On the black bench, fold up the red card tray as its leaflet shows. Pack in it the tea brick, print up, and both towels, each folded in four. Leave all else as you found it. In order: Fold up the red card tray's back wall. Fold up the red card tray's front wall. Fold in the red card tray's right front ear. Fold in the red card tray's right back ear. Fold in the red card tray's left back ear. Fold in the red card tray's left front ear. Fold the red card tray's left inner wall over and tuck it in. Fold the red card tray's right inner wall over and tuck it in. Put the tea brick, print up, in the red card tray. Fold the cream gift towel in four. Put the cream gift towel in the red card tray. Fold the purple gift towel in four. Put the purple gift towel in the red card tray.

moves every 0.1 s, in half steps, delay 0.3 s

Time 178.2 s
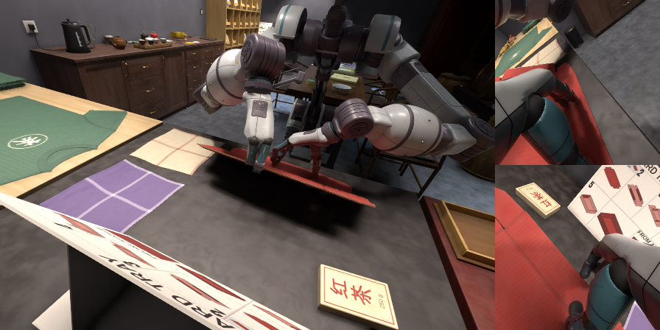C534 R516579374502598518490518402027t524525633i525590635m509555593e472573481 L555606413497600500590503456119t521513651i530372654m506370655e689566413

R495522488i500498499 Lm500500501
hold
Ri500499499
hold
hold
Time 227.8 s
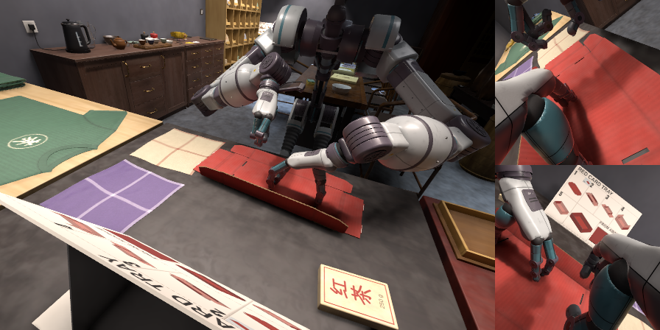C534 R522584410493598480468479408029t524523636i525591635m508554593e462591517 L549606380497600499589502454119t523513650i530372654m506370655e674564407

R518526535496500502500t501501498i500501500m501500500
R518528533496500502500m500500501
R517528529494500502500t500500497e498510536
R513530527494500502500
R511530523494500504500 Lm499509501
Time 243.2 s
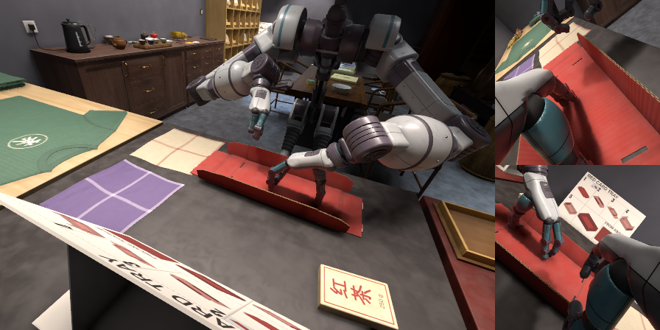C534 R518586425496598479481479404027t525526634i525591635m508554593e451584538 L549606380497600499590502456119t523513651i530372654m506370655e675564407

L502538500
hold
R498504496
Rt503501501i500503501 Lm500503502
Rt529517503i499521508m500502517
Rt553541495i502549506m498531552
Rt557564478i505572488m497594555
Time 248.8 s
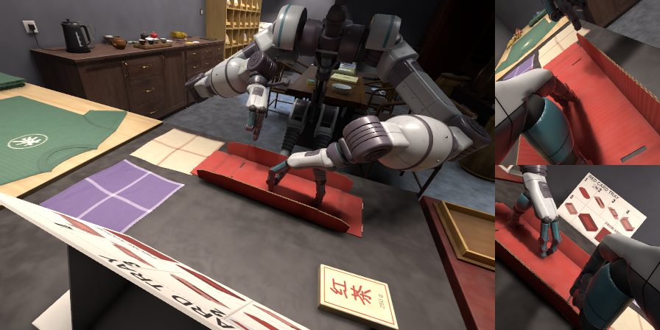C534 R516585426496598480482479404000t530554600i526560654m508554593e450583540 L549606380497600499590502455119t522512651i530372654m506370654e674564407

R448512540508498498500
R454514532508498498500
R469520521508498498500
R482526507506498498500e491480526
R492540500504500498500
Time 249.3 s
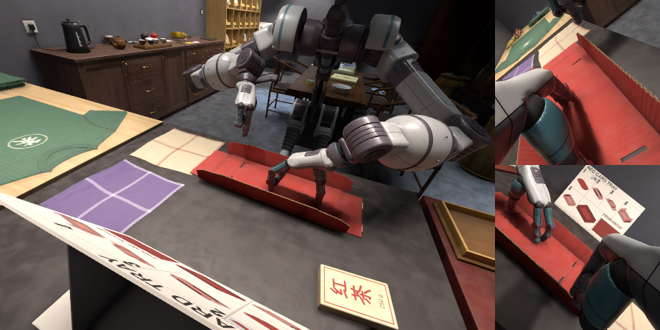C534 R505587436497599485483485403000t530554600i526560654m508554593e443573556 L549606380497600499590502456119t522512651i530372654m506370654e674564407

R494552496 L502536500
R494552492
R491534488
R485516479
R479506469
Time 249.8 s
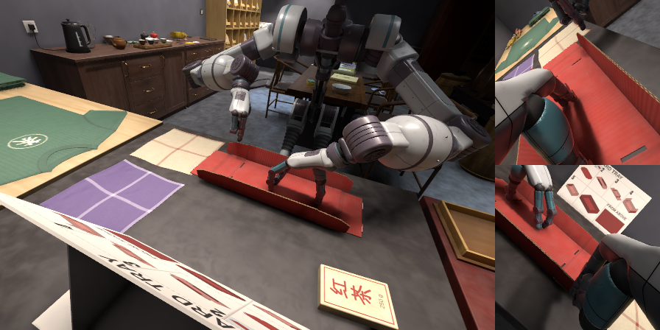C534 R503596437498599488483488402000t530554600i526560654m508554593e443573561 L549606380497600499590502456119t522512651i530372654m506370654e674564407

R478504459
R482502457 Lm500500502
R490504457
R494504458i499502501
R500504456
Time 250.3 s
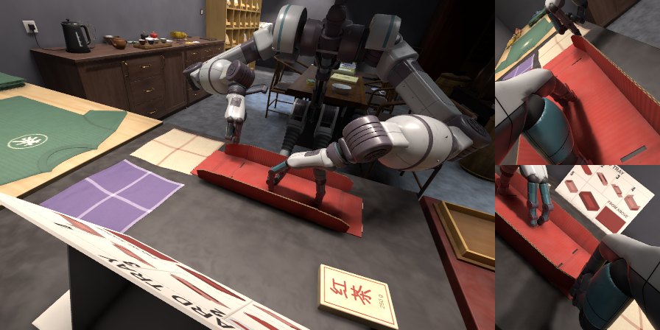C534 R499598429498599488483488402000t530554600i526559653m508554593e444575557 L549606380497600499590502456119t522512651i530372654m506369654e674564407

R506506456
R512504461
R518504463
R522504467
R526504469i500501500e512514459
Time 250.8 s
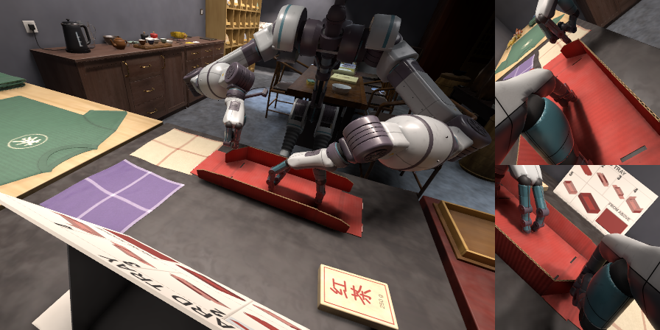C534 R500598420498599488483488402000t530554600i526560654m508554593e447580548 L549606380497600499590502456119t522512651i530372654m506369655e675564407

R529504473 Lm501500501
R533504480
R537504484
R537504488
R534502494i499502501
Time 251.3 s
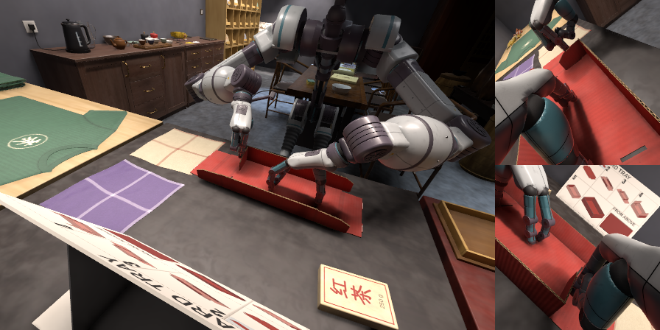C534 R507598415498599488483488402000t530554600i526560654m508554593e450584538 L549606380497600499590502456119t522512651i530372654m506369654e675564407

R532504500
R526504501i500501500 Lm500501501
R520504503
R510502500i500501500
Ri499503501
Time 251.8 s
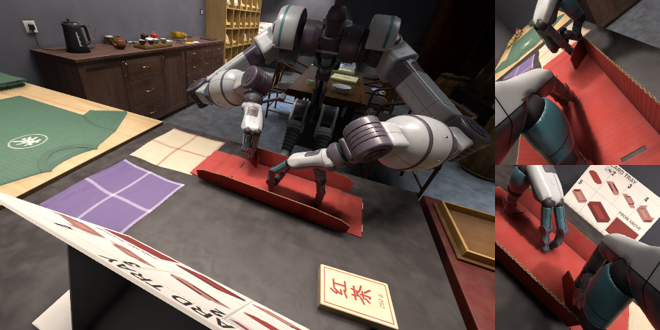C534 R515598414498599488483487402000t530555600i526561654m508554593e454588532 L549606380497600499590502456119t522512651i530372654m506369654e674564407

Ri499503501 Lm500501502
Ri499503501
Ri499500500
Ri500499500
Ri500496499
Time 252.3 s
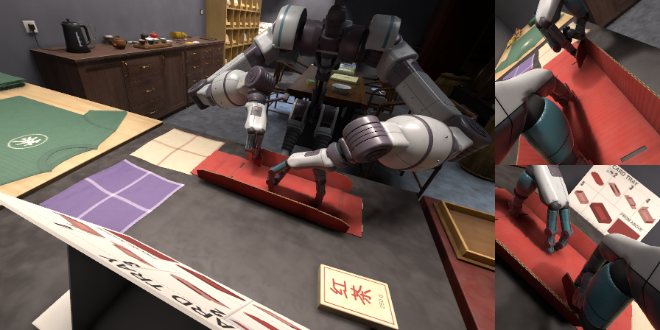C534 R517598415498599488483487402000t530555600i525565655m508554593e455588532 L549606380497600499590502456119t522512651i530372654m506369654e674564407

Ri501495499
Ri501493498
Ri501493498
Ri501494498
hold
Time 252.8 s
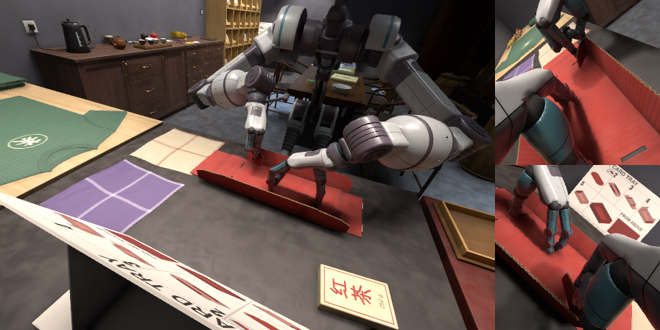C534 R517598415498599488483487402000t530555600i526561654m508554593e455588532 L549606380497600499590502456119t522512651i530372654m506369654e674564407

hold
hold
Ri500497499
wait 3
Ri500498499
R496504496
R486504493
R474504491i500499500
R462504490 Lm500502501
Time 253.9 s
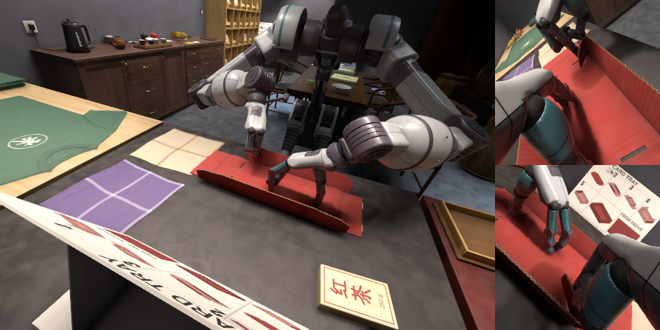C534 R517598415498599488483487402000t530554600i526559653m508554593e455588532 L549606380497600499590502456119t522512651i530372654m506369654e674564407

R456504496
R454502506i499500500
R453500514i500501500e474470541 Lm500502502
R455496518
R455492512
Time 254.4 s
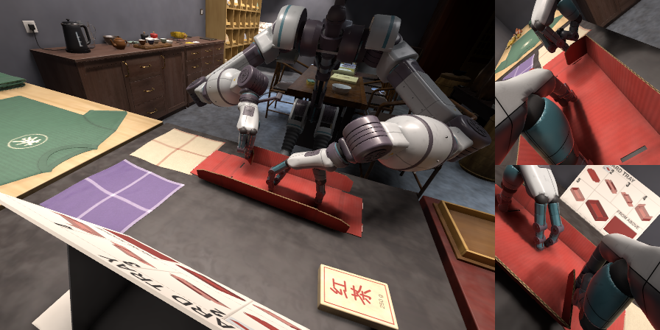C534 R508598414498599488483488402000t530555600i526559653m508554593e452585537 L549606380497600499590502456119t522512651i530372654m506370654e674564407

R456486494i500501500
R453476472
R452470452
R451468440
R451474432
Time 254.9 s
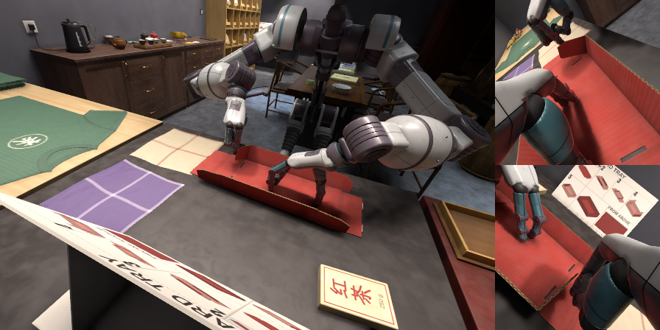C534 R497594415498599487483487402000t530554600i526559653m508554593e446578543 L549606380497600499590502456119t522512651i530372654m506370654e674564407

R455484432
R457492432
R457496428500500500500
R459498428
R465502430e508492452
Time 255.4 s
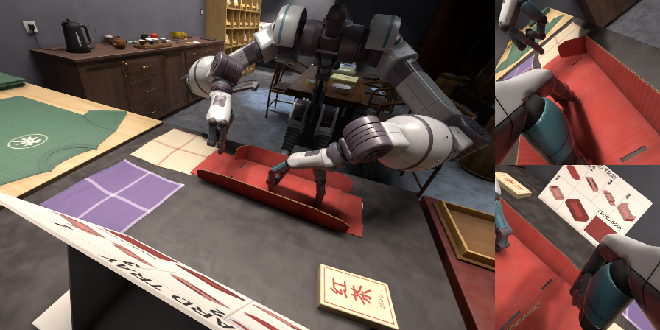C534 R485587399498599488483488402000t530554600i526559653m508554593e447576531 L549606380497600499590502456119t522512651i530372654m506370654e674564407

R473506437
R481514445
R488528459
R491538472
R495544484
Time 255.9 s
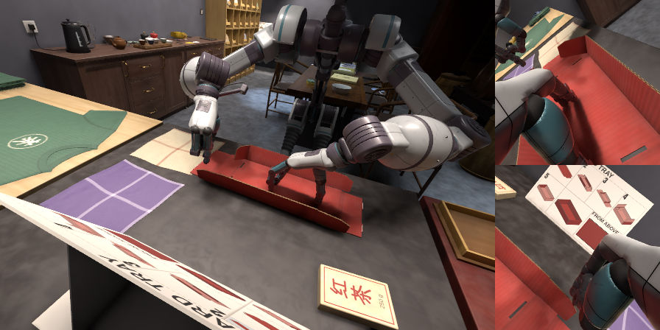C534 R479588385498599489483489402000t530554600i526559653m508554593e450575519 L549606380497600499590502456119t522512651i530372654m506370654e674564407

R496542494
R498536500
R498528502 Lt501497500
R500518500
hold
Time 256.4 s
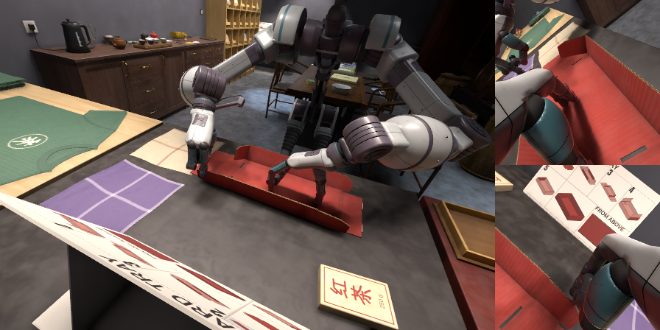C534 R478596382498599488483488402000t530554600i526559653m508554593e452578519 L549606380497600499590502456119t522512651i530372654m506370654e674564407

R498504496
hold
Lt501497501
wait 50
R500504506 Lm500503501
R503504516
R505504526
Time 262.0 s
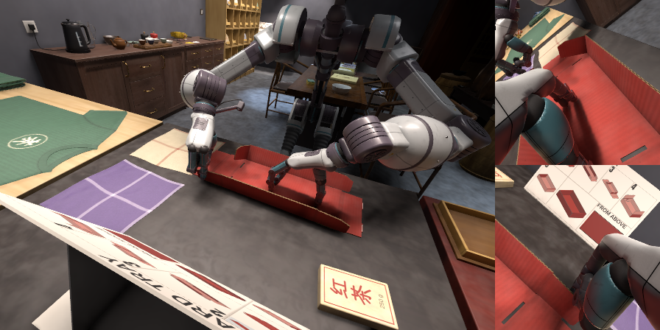C534 R478598382498599488483488402000t530554600i526559653m508554593e452579520 L549606380497600499590502456119t522512651i530372654m506370654e674564407

R509504530
R512506533
R519504531
R525504527i499502501
R531504522 Lm501503502
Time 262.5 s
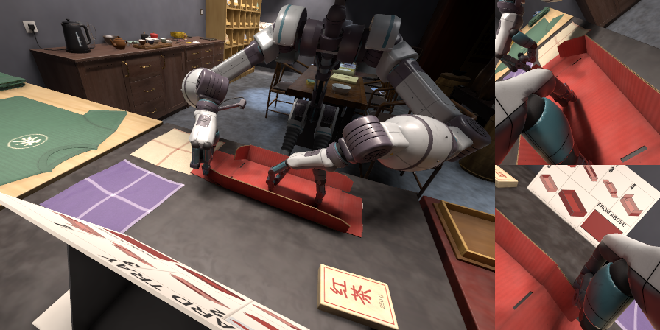C534 R480598389498599488483487402000t530554600i526560654m508554593e450580526 L549606380497600499590502455119t522512651i530372654m506370654e674564407

R535506516e500502506
R537506512i500499500
R538506504
R540504496
R541504490
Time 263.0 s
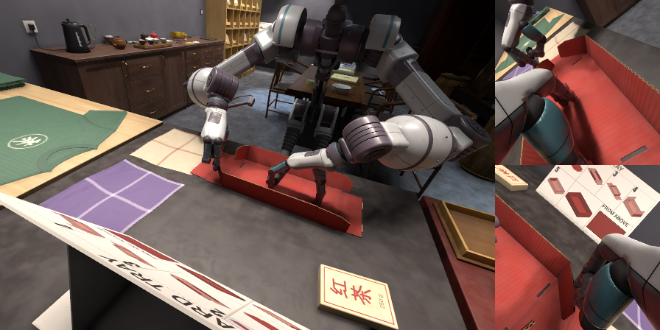C534 R488598395498599487483487402000t530554600i526561654m508554593e450580529 L549606380497600499590502456119t523512651i530372654m506370654e674564407

R539504486i500499500
R537504482 Lm500503503
R533504476
R528504469
R524504465
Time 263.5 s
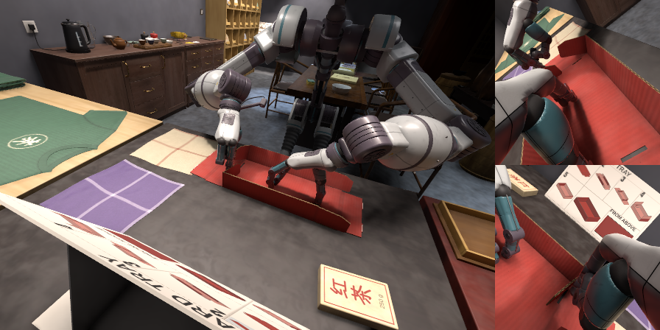C534 R499598393498599488483488402000t530555600i526560654m508554593e454584524 L549606380497600499590502456119t523512651i530372654m506370654e674564407

R518504465
R514504467
R507504470 Lm500503501
R503504476
R499504486
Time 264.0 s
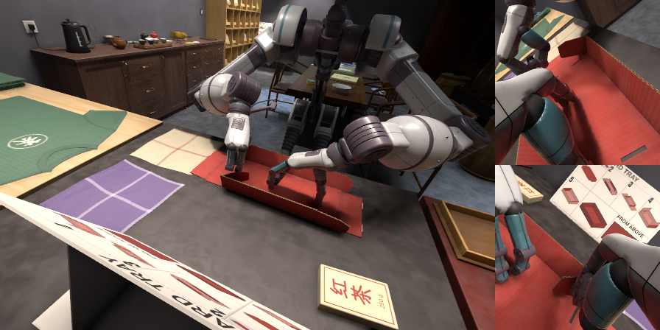C534 R504598387498599488483488402000t530554600i526560654m508554593e458586515 L549606380497600499590502456119t522512651i530372654m506370655e675564407

hold
hold
hold
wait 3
R496504508
R491504520
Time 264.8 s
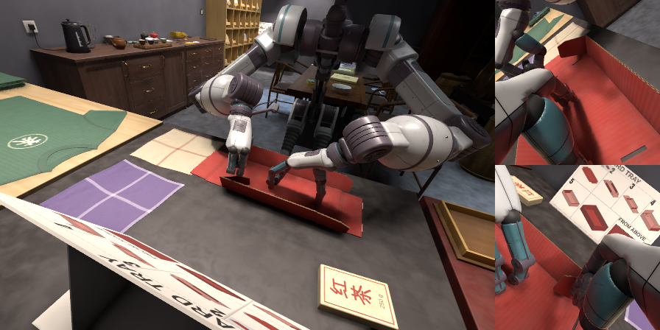C534 R504598384498599488483488402000t530554600i526560654m508554593e460586513 L549606380497600499590502455119t522512651i530372654m506370654e674564407

R484504531
R476504535e476490541
R464504530e472484543
R455504524
R451500518
R455496516
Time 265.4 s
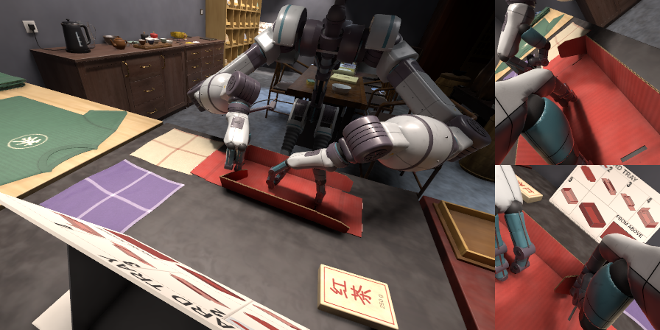C534 R501598391498599488483487402000t530554600i526560654m508554593e455584521 L549606380497600499590502455119t522512651i530372654m506370654e674564407

R469490511502502498500
R486484505504504498500
R496472504508508498500
R498462502508508500500
R498454502508508500500
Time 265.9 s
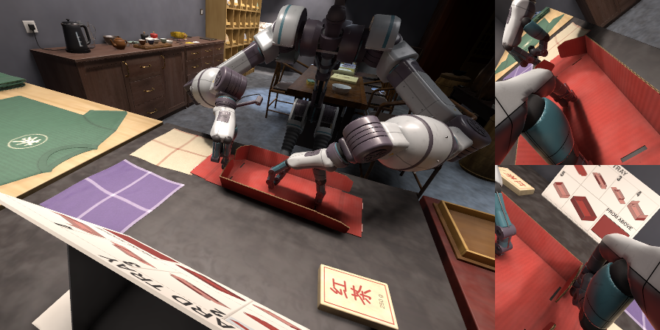C534 R492596396499599488483488402000t530554600i526560654m508554593e451581527 L549606380497600499590502455119t522512651i530372654m506370654e674564407

R498454502506506498500
R498460500506506498500
R500472498
R500486496
hold
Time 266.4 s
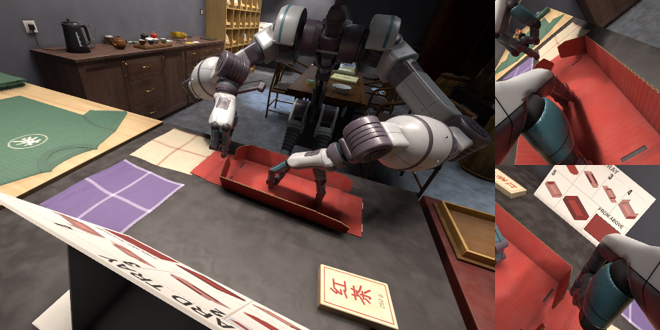C534 R491585398499600493476493403000t530554600i526560654m508554593e450577521 L549606380497600499590502455119t522512651i530372654m506370654e674564407

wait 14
Lt500496501
hold
Rt500501506i499509502m500500503
Rt498493531i499530505m499502521
Rt494466551i500550504m498526548
Rt493438544i501553500m498565554 Lm501502502
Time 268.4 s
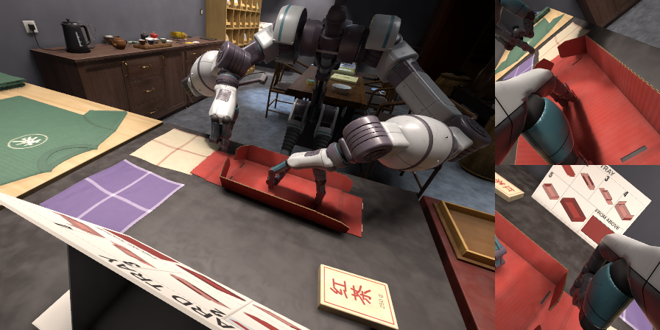C534 R492582398499600495475494403000t530554600i526560654m508554593e450576520 L549606380497600499590502456119t522512651i530372654m506370654e674564407

Rt495443522i505544495m499564536
Rt497465502i505524495m500543511
Rt499486497m500522501
hold
hold
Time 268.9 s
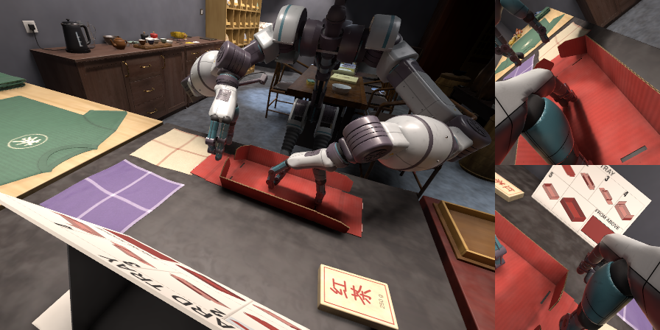C534 R492582398499600495475494403104t522495654i528622656m506615655e450576520 L549606380497600499590502456119t522512651i530372654m506370655e675564407

R508504500502502500500t500505501i500497501m500496500 Lm500503501
R520504505502504500500t500510502i500493501m500491500
R536502510502504498500t500512501i500490501m500489500
R541502514504506498500t500511500i500490500m500490500
R545502516t500510500i500491500m500490500
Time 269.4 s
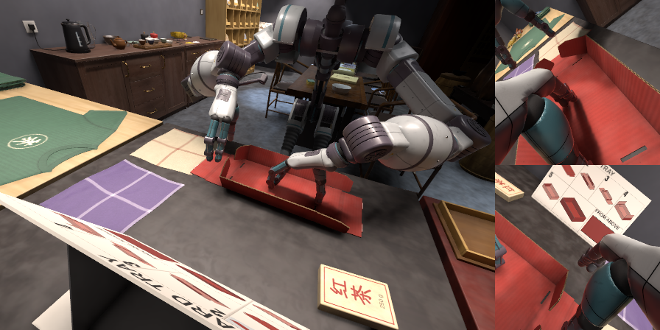C534 R493582399499600495475495403117t522490653i530628654m506627655e451576519 L549606380497600499590502456119t522512651i530372654m506370654e674564407

R545502516504506500500t499510500i500491500m500489500e509504482 Lm500503502
R545504516504506500500t499510500i500490500m500489500
R543504518504506500500t500511500i500490500m500489500
R543504518504506498500t500509500i500490500m500489500
R543504518504506498500t500509500i500490500m500489500
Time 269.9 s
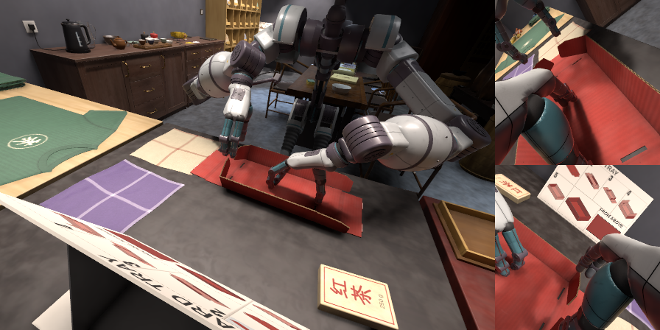C534 R504581403499600497470497405083t521507654i530611655m506610655e453578515 L549606380497600499590502456119t522512651i530372654m506370654e674564407

R543504518504506498500t500509500i500490500m500489500
R541504520504506500500t500509500i500489500m500493500
R543508522504506500500t500509500i500494500m500494500
R545512526502506500500t500503500i500494500m500496500 Lm500503503
R547520528502506500500t500503500
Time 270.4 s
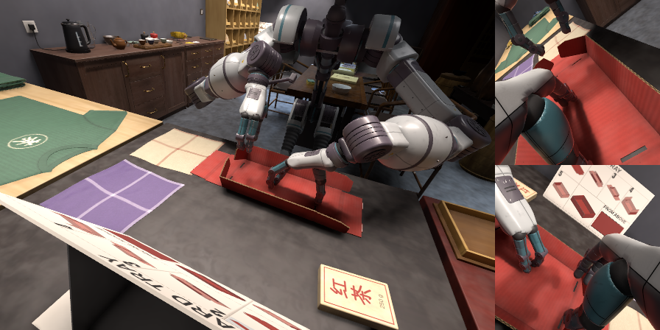C534 R515582409500600499465499406051t521522654i530595655m506592655e457582511 L549606380497600499590502456119t522512651i530372654m506370654e674564407

R543526526502506500500t501505499i500494499m500497499
R531532518502506500500t500502500i500499500m500499500e514516501
R520536509e508514506
R510538500500502498500i500502500e505514512
R504544496e505516516 Lm500503501
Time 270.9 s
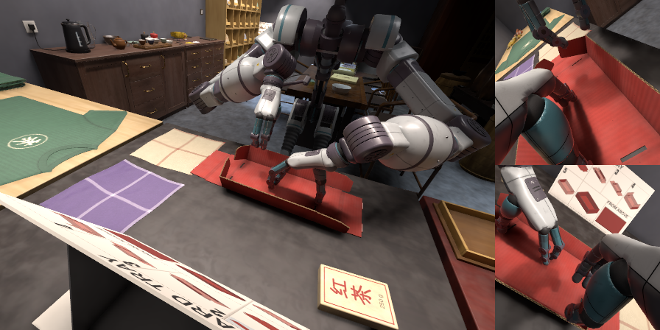C534 R527586417500600500459500409035t522530653i530585655m506586654e462586509 L549606380497600499590502456119t522512651i530372654m506370655e675564407

R498548494
R498548496502500500500
R498542496
R498532496
R498520494
